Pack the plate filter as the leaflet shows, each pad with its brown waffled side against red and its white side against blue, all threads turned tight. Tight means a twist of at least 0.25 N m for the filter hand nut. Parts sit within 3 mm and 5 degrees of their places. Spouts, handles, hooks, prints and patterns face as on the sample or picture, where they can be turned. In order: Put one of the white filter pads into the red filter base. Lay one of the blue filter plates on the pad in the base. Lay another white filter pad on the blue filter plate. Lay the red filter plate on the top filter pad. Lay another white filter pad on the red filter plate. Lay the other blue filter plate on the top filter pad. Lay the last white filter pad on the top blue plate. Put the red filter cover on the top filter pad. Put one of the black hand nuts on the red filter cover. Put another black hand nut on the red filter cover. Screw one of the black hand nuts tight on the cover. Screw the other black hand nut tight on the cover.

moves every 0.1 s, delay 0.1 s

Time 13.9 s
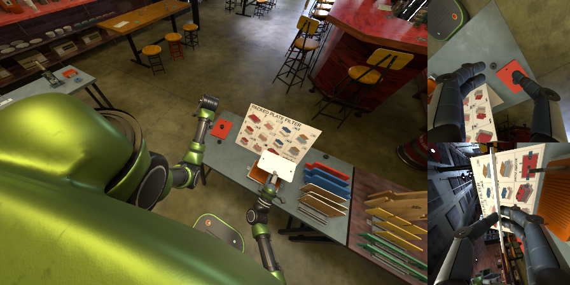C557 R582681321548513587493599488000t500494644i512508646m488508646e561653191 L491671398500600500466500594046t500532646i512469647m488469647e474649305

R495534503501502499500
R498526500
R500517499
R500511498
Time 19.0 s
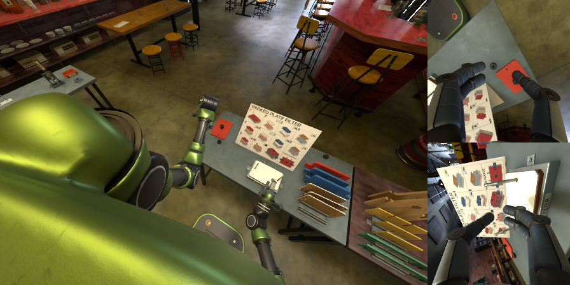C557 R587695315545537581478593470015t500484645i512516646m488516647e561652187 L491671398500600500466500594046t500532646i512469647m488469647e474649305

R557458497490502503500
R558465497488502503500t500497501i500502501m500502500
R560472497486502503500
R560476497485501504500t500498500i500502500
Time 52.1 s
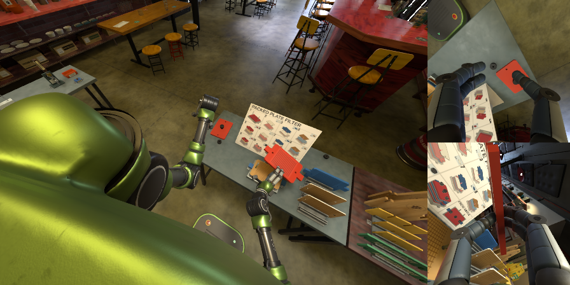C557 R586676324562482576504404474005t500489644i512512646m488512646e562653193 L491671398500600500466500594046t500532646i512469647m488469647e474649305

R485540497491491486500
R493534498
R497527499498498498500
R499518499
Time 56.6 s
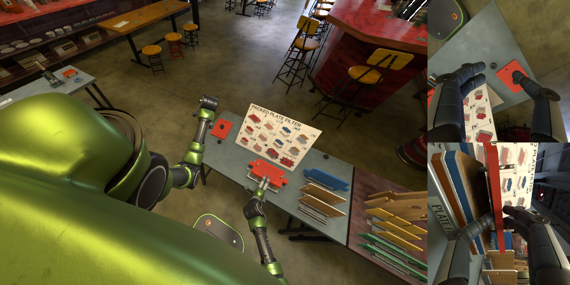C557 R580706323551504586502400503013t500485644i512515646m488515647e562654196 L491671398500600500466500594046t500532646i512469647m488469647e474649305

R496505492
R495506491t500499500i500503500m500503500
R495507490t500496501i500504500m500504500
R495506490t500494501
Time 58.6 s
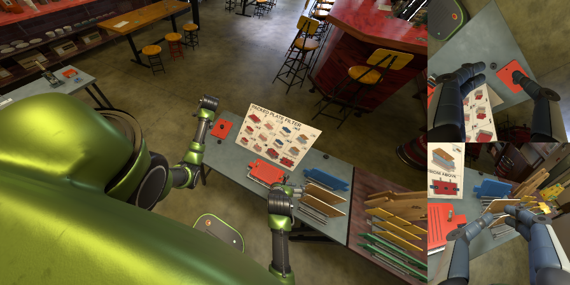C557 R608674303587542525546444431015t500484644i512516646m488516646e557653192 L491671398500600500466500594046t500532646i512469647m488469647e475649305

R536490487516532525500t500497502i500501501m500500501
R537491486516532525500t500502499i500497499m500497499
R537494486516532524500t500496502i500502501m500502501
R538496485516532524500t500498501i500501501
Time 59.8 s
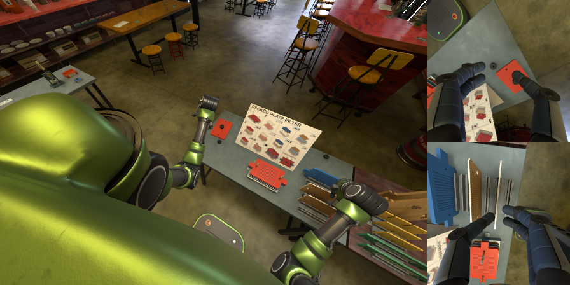C557 R645676289515598491462497408013t500485645i512515647m488514646e570655225 L491671398500600500466500594046t500532646i512469647m488469647e474649305

R511529495501509512500
R504525497
R500518498
R499512499
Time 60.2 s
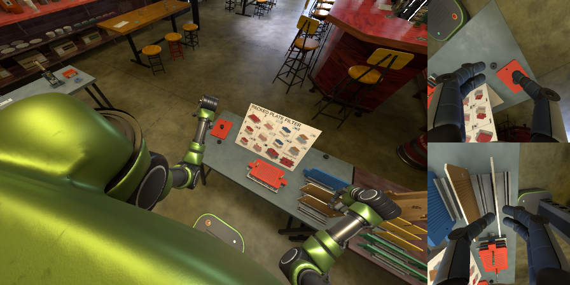C557 R650686287495600492449491414013t500485645i512515647m488514646e576654227 L491671398500600500466500594046t500532646i512469647m488469647e474649305

R499506499
hold
hold
hold
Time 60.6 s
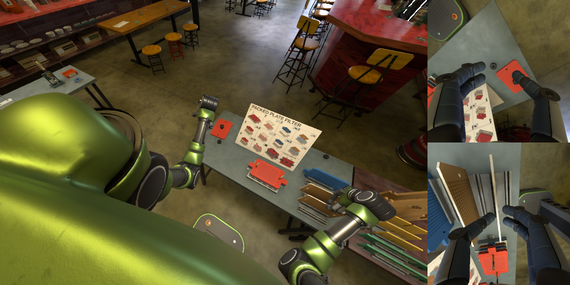C557 R650689287495600492449491414013t500485645i512515647m488514646e576654227 L491671398500600500466500594046t500532646i512469647m488469647e474649305

R499504499
R499508499
R499512499
R500513500t500503500i500496500m500496500
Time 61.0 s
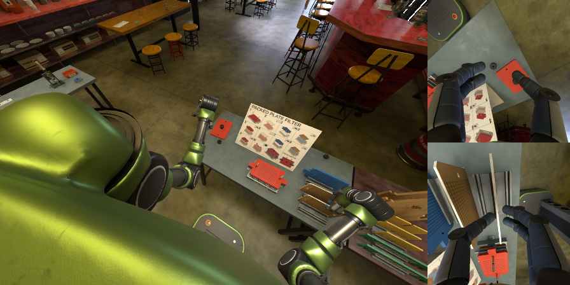C557 R650692287495600492449491414013t500485645i512515647m488514646e575654226 L491671398500600500466500594046t500532646i512469647m488469647e474649305

R500513499t500504500i500495500
R500512499t500504500i500495500m500495500
R499508499t500504500i500495500m500495500
Rt500504500i500495500m500495500
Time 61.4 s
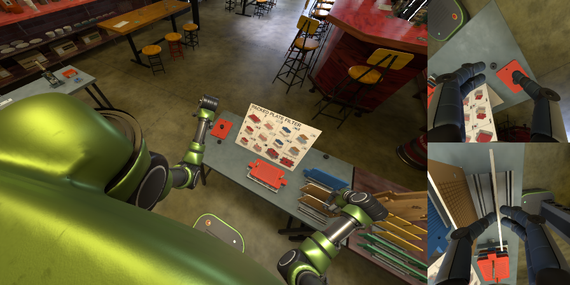C557 R650696287495600492449491414004t500489645i512510647m488510646e575654226 L491671398500600500466500594046t500532646i512469647m488469647e474649305

Rt500504500i500495500m500495500
Rt500505498i500495498m500496498
Rt500517491i500487493m500487493
Rt500527483i500479488m500479488
R500500499t500528481i500477486m500477487
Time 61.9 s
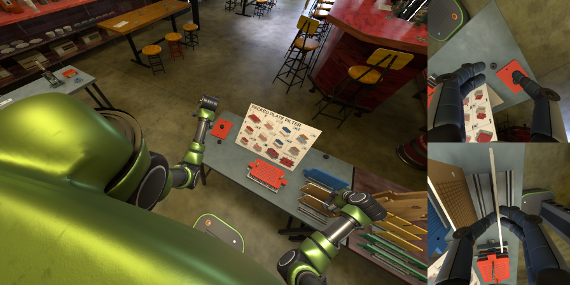C557 R650696287495600492449491414000t500491645i512507647m488507646e574654226 L491671398500600500466500594046t500532646i512469647m488469647e474649305

R500499499t500528482i500476487m500477487
R500496499
R500492499t500527483
R500481499m500476487
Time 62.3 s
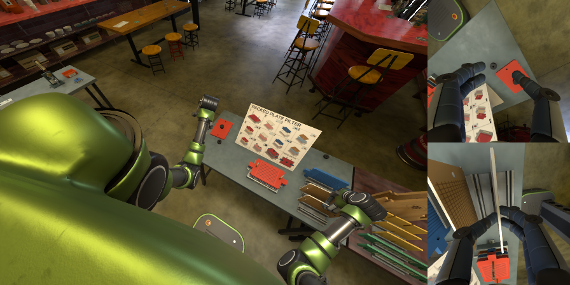C557 R650696287495600492449491414000t500493644i512507646m488507646e574654226 L491671398500600500466500594046t500532646i512469647m488469647e474649305

R499467499
R499447500
R498431500
R492423503
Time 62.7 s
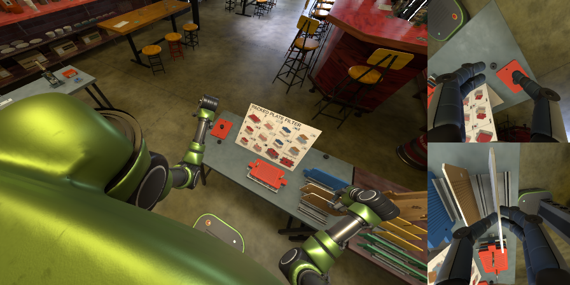C557 R650683287496600493449491414000t500493644i512507646m488507646e576654227 L491671398500600500466500594046t500532646i512469647m488469647e474649305

R485425506502500498500
R476441510510498490500
R469460512520496481500
R463476513526494477500
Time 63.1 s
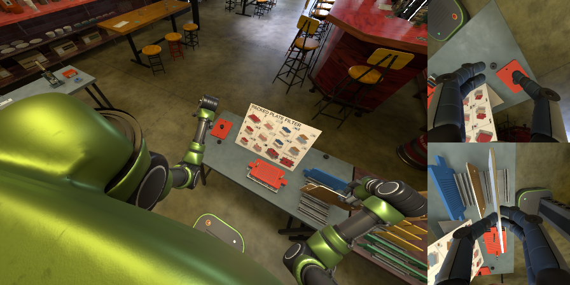C557 R644660290503600499450501413000t500493644i512507646m488507646e580652231 L491671398500600500466500594046t500532646i512469647m488469647e474649305

R460483514528494477500
R459489515527494479500
R460494516526495482500
R462499517524495485500
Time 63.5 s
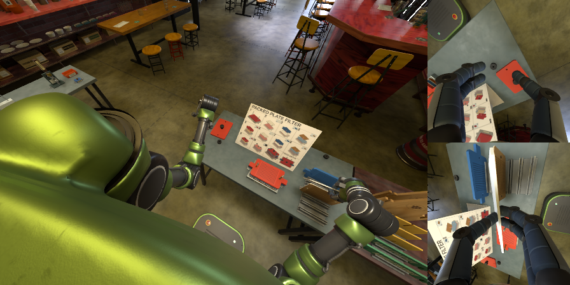C557 R632654296527591532462540417000t500493644i512507646m488507646e560656216 L491671398500600500466500594046t500532646i512469647m488469647e475649305

R463503517523495488500
R463505516522496490500
R463508516521496491500
R464509516520497491500
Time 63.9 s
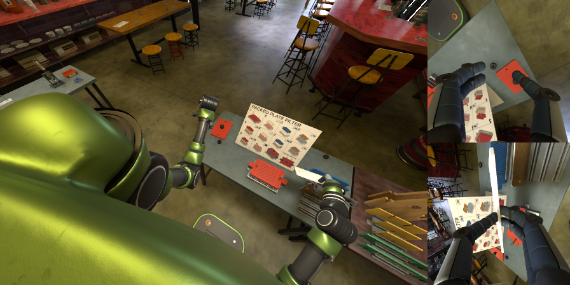C557 R619654303536574556473566430000t500493644i512507646m488507646e544653197 L491671398500600500466500594046t500532646i512469647m488469647e474649305

R464511516520497492500
R465513516520497493500
R465516516520497493500i500475486
R465518516519498494500
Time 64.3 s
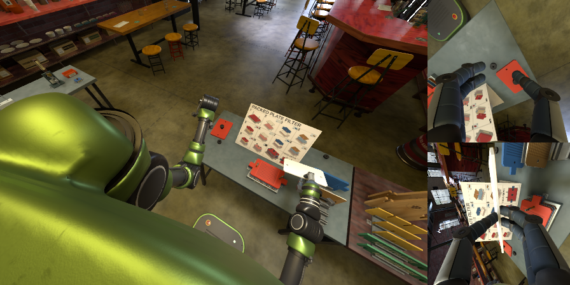C557 R606659310540553575483584449000t500493644i512507646m488507646e543648181 L491671398500600500466500594046t500532646i512469647m488469647e475649305

R465519516519499494500
R466522516519500495500
R467525516518501495500
R468528516518502495500
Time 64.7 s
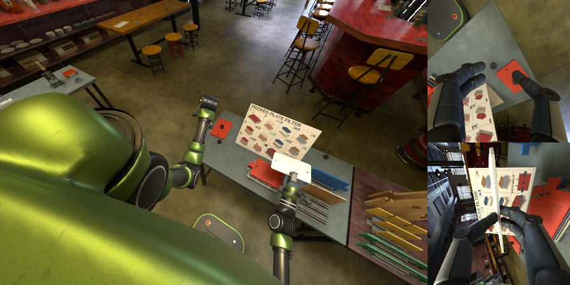C557 R594666316542533584489594469000t500493644i512507646m488507646e553649179 L491671398500600500466500594046t500532646i512469647m488469647e475649305

R469532515517503495500
R471538514515505495500
R473542513512506495500
R480543509508505497500
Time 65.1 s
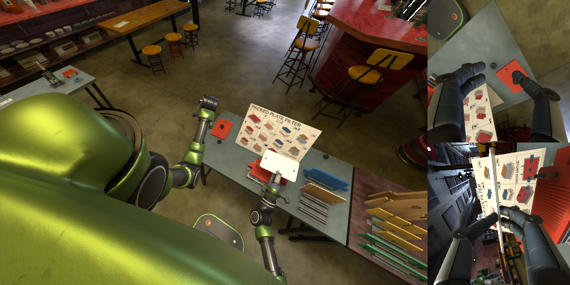C557 R583679321548514586493599487000t500493644i512507646m488507646e561653192 L491671398500600500466500594046t500532646i512469647m488469647e474649305

R488541505505503498500
R495534501
R498526500t500526484m500476486
R500517499
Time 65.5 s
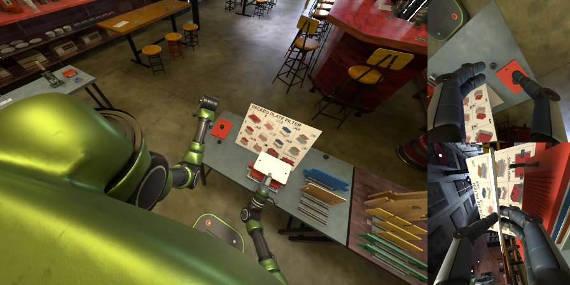C557 R580690322551510586495600492000t500493644i512507646m488507646e562655201 L491671398500600500466500594046t500532646i512469647m488469647e475649305

R500511499
hold
hold
hold
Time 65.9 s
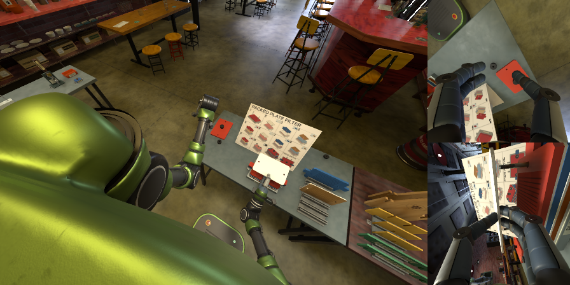C557 R580694322551510586495600492000t500493644i512507646m488507646e561655204 L491671398500600500466500594046t500532646i512469647m488469647e474649305

hold
R500501498499500501500
R500503498498500501500
R501505498497501501500
R501506498497501501500
R501508499
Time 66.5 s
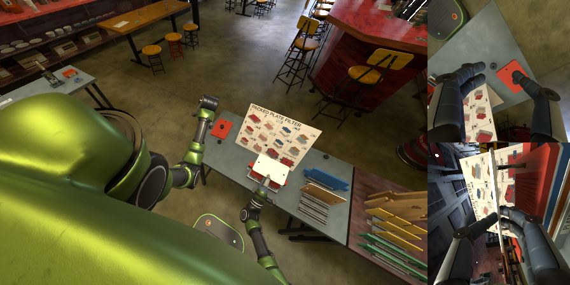C557 R580695322551512585494599490000t500493644i512507646m488507646e561655203 L491671398500600500466500594046t500532646i512469647m488469647e474649305

R500509499
R500508499
R500506499
R500504499
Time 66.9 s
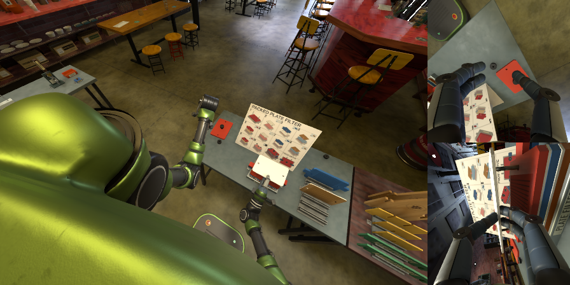C557 R581698322551514585493599488000t500493644i512507646m488507646e561655205 L491671398500600500466500594046t500532646i512469647m488469647e474649305

hold
hold
hold
R500502499497500502500
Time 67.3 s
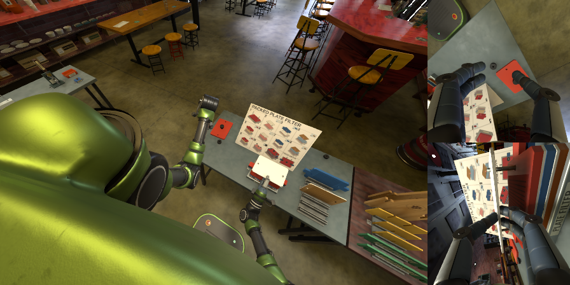C557 R581700322551514585493599488000t500493644i512507646m488507646e561655206 L491671398500600500466500594046t500532646i512469647m488469647e475649305

R500505500494500505500
R500508500489500507500
R500510500487500508500t500520489i500481490m500481490
R500509499488499508500t500507497i500493497m500493497
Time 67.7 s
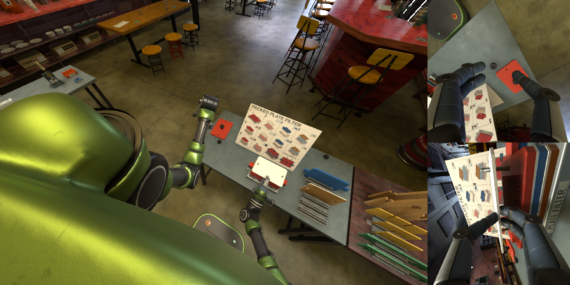C557 R581702322550524583488597479000t500492644i512507646m488507646e561655204 L491671398500600500466500594046t500532646i512469647m488469647e475649305

R500507500491499506500t500499500i500501500m500501500
Rt500498500i500502500m500502500
Rt500498500i500503500m500503500
R499500499t500497500i500503500m500503500
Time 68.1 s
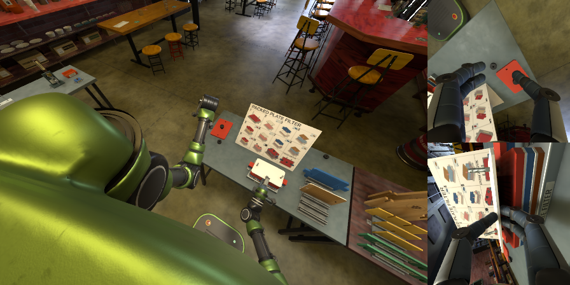C557 R581705322548536580482593469003t500490645i512509647m488509646e562655200 L491671398500600500466500594046t500532646i512469647m488469647e475649305

hold
Rt500499500
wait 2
R500500498
R499502496
R497503494
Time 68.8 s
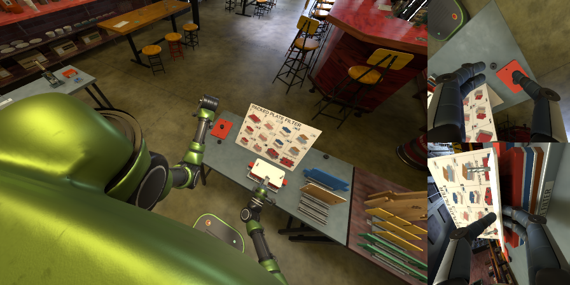C557 R581705322548536580482593469007t500488645i512512647m488512647e562655200 L491671398500600500466500594046t500532646i512469647m488469647e474649305

R495504492t500498500i500503500m500503500
R494504490t500497501
R495497487t500497501i500503500m500503500
R497484484i500503500
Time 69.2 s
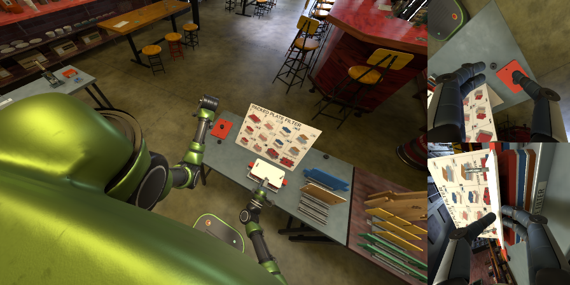C557 R579706320548536580482593469010t500486645i512513647m488513646e562655199 L491671398500600500466500594046t500532646i512469647m488469647e474649305

R508467485500500502500t500498500i500501500
R525450489500499503500
R542442495499499504500
R554443499497500503500
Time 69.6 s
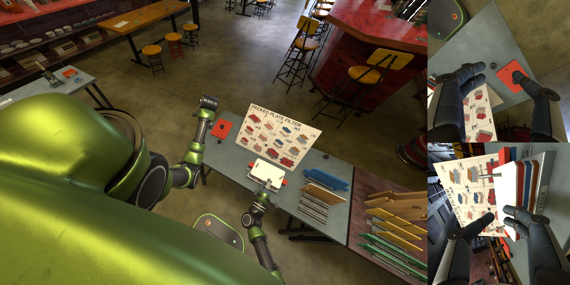C557 R582697316547537580480593469015t500484645i512516647m488515647e563652190 L491671398500600500466500594046t500532646i512469647m488469647e474649305

R561451501494501503500
R565460503491501503500
R567468504488501503500t500498500i500502500m500503500
R568474505486501503500
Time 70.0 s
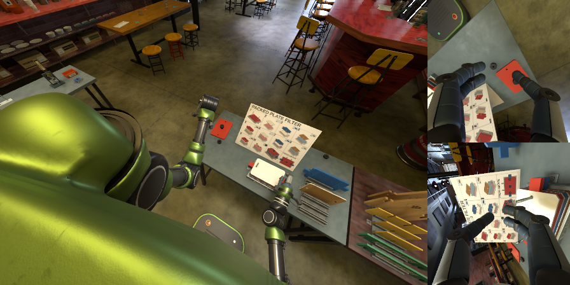C557 R602680317545544578477590463015t500483645i512516647m488515647e552651186 L491671398500600500466500594046t500532646i512469647m488469647e475649305

R569479506484501504500t500498500i500502500
R569484506482501505500
R570489506480501507500
R570493505478501509500
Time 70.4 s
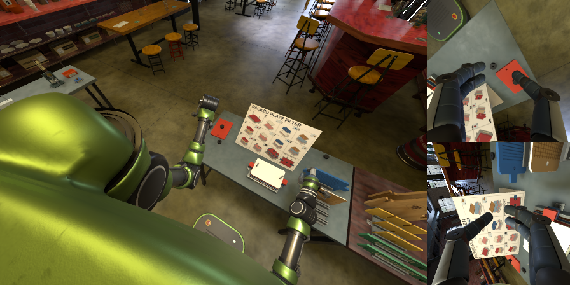C557 R625672320543559568473580447020t500481645i512517647m488518647e550654200 L491671398500600500466500594046t500532646i512469647m488469647e475649305

R570498505475501511500
R568501506473501514500
R565506507470502518500
R561511508468503522500
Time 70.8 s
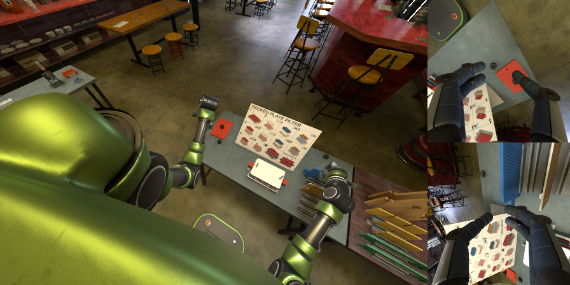C557 R649672323535580548464559427020t500481645i512518647m488518647e566656222 L491671398500600500466500594046t500532646i512469647m488469647e474649305

R552515507467504525500
R541517506468503526500
R529519504473503522500
R518521502481502516500
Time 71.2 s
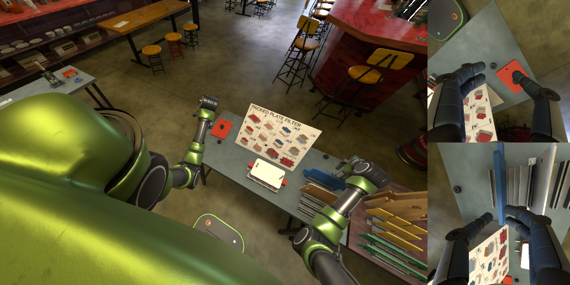C557 R668678325511599511451515414020t500481645i512518647m488518647e591645245 L491671398500600500466500594046t500532646i512469647m488469647e474649305

R509524500489501510500
R503523499495500505500
R500519499
R500513499
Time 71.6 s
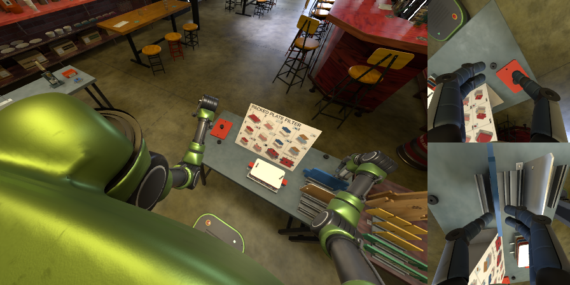C557 R672686325496600493449492414020t500481645i512518647m488518647e602635255 L491671397500600500466500594046t500532646i512469647m488469647e474649304

R499508500
hold
hold
R499499499
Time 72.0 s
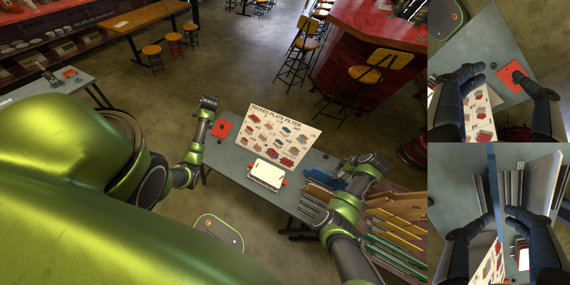C557 R672690326495600493449491414020t500481645i512518647m488518647e603635255 L491671398500600500466500594046t500532646i512469647m488469647e474649305

hold
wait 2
R500503499
R500508499
R500512499
